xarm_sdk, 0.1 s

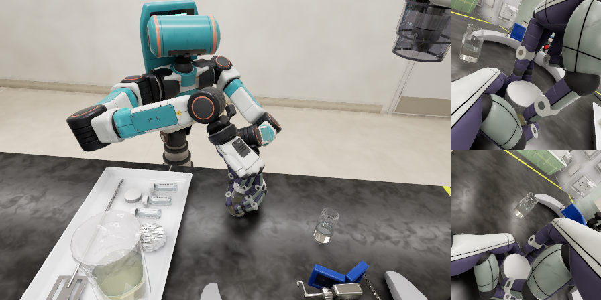R 664 -214 89, 0 -1 -100, 96 27 0, 33, tips 25 14 123, 26 63 123, 9 60 122, -8 29 65, -17 31 56. L 665 -240 39, 14 -90 -42, -99 -16 0, 12, tips 15 -29 119, 24 -55 121, 7 -56 121, -8 -29 62, -18 -31 56. Camera 996 -593 557, -59 55 -58, 66 75 4
right.set_servo_cartesian([664.1, -213.9, 89.5, -179.7, 0.6, 105.7])
right.set_gripper_position(298)
right.move_thumb(25.5, 13.7, 122.7)
right.move_index(26.0, 63.1, 123.0)
right.move_middle(8.5, 59.7, 121.9)
right.move_ring(-8.1, 28.7, 65.2)
right.move_little(-16.9, 30.6, 56.4)
left.set_servo_cartesian([664.7, -239.9, 39.2, 179.6, -65.4, -80.5])
left.set_gripper_position(106)
left.move_thumb(15.3, -28.6, 119.1)
left.move_index(23.7, -55.0, 120.6)
left.move_middle(6.6, -55.5, 120.9)
left.move_ring(-8.1, -28.7, 62.0)
left.move_little(-17.5, -30.5, 55.7)

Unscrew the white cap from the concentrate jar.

right.set_servo_cartesian([662.2, -208.1, 88.8, -180.1, 0.2, 122.9])
right.set_gripper_position(145)
right.move_thumb(18.2, 63.6, 100.7)
right.move_index(20.2, 39.7, 114.8)
right.move_middle(5.5, 42.8, 112.6)
right.move_ring(-8.1, 28.6, 63.1)
right.move_little(-16.4, 30.7, 57.5)
left.set_servo_cartesian([664.1, -243.3, 36.1, 179.5, -65.3, -80.9])
left.set_gripper_position(0)
left.move_thumb(17.0, -69.8, 98.0)
left.move_index(19.7, -37.3, 113.0)
left.move_middle(4.6, -34.4, 106.8)
left.move_ring(-7.8, -28.7, 62.4)
left.move_little(-16.7, -30.9, 56.9)
